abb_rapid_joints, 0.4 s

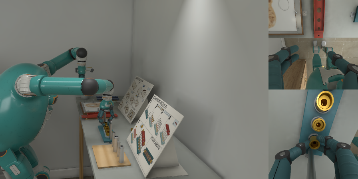R joints 106 53 -81 101 -86 85 51, 484 -116 864, -4 -5 -100, -94 -33 6, 12, tips 0 -14 144, 12 16 147, -12 13 146. L joints 123 77 -69 131 -62 93 -7, 343 159 1038, 0 -1 -100, 0 -100 1, 70, tips 0 44 146, 12 -43 147, -12 -43 147. Torso joints 418. Camera 304 -1698 1392, 21 96 -19, 98 -21 4
T_ROB_R: MoveAbsJ [105.8,53.5,-80.9,101.1,-86.5,85.2,51.1], vmax, fine, tool0;
T_ROB_R: g_MoveTo 11.8;
T_ROB_R: Set_thumb [0.0,-14.4,144.4];
T_ROB_R: Set_index [11.5,15.8,146.6];
T_ROB_R: Set_middle [-11.5,13.3,145.6];
T_ROB_L: MoveAbsJ [123.2,76.7,-69.2,130.5,-61.8,92.6,-6.6], vmax, fine, tool0;
T_ROB_L: g_MoveTo 69.8;
T_ROB_L: Set_thumb [0.0,44.2,145.8];
T_ROB_L: Set_index [11.5,-42.6,146.7];
T_ROB_L: Set_middle [-11.5,-42.7,146.7];
Set_torso [417.9];

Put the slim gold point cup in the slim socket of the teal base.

T_ROB_R: MoveAbsJ [105.7,53.3,-81.9,101.0,-87.0,84.1,51.2], vmax, fine, tool0;
T_ROB_R: g_MoveTo 0.0;
T_ROB_R: Set_thumb [0.0,10.6,131.4];
T_ROB_R: Set_index [11.5,-9.2,134.6];
T_ROB_R: Set_middle [-11.5,-6.5,136.3];
T_ROB_L: MoveAbsJ [123.5,76.8,-69.0,130.5,-61.6,92.8,-6.6], vmax, fine, tool0;
T_ROB_L: Set_thumb [0.0,43.9,146.0];
T_ROB_L: Set_index [11.5,-42.7,146.9];
T_ROB_L: Set_middle [-11.5,-42.7,146.9];
Set_torso [416.7];
